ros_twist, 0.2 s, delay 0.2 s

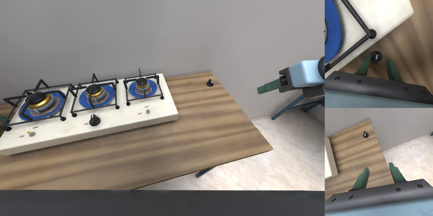R 461 -324 177, 49 4 -87, 8 -100 0, 56. L 406 583 33, -1 0 -100, -81 58 1, 44. Base. Head 0 52. Camera 201 0 419, 62 0 -79, 0 -100 0

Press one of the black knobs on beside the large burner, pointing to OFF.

right_twist: {linear: {x: 0.000, y: 0.000, z: 0.000}, angular: {x: 0.00, y: 0.00, z: 0.00}}
right_gripper: {position: 0.056}
left_twist: {linear: {x: 0.000, y: -0.001, z: -0.005}, angular: {x: 0.00, y: 0.00, z: 0.00}}
left_gripper: {position: 0.044}
cmd_vel: {linear: {x: 0.000, y: 0.000}, angular: {z: 0.00}}
head: {pan: 0.00, tilt: 0.00}
